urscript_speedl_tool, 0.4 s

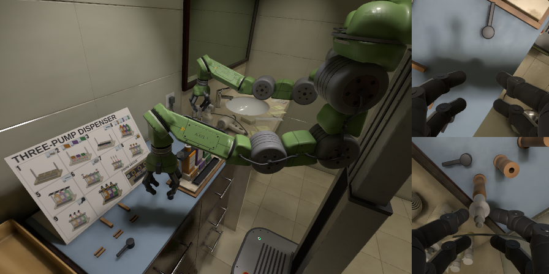R -1 482 1094, -6 99 16, -93 0 -36, 23, tips 18 -20 147, 18 20 146, -18 19 147, -18 -19 147. L -102 518 499, -1 100 0, 100 1 -5, 33, tips 19 24 146, 18 -24 147, -18 -25 146, -18 24 146. Base. Camera 650, 4 52 85, 100 -8 0

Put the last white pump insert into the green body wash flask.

speedl(in_tool([0.000, 0.000, 0.000, 0.00, 0.00, 0.00]), a=5) # right
rq_move(231) # right
set_thumb([0.000, 0.020, 0.000]) # right
set_index([0.000, -0.014, -0.002]) # right
set_middle([0.000, -0.020, 0.001]) # right
set_ring([0.000, 0.020, 0.001]) # right
speedl(in_tool([0.000, 0.000, 0.000, 0.00, 0.00, 0.00]), a=5) # left
rq_move(189) # left
set_thumb([0.000, 0.000, 0.000]) # left
set_index([0.000, 0.000, 0.000]) # left
set_middle([0.000, 0.000, 0.000]) # left
set_ring([0.000, 0.000, 0.000]) # left
set_base([0.000, 0.000, 0.000])
